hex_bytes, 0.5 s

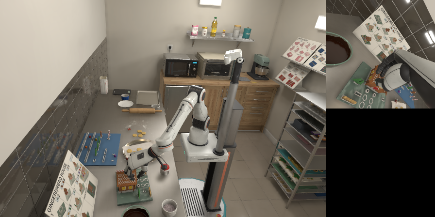R -98 940 933, -10 97 20, -97 -5 -22, 14, tips 21 49 177, 33 84 178, 9 84 178, -14 57 93, -30 55 85. Base. Camera 1100, 3 46 89, 100 -6 0

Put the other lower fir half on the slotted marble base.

34EB1A87782A8EB898E51800800800800800800800800800800800800800800800800800800
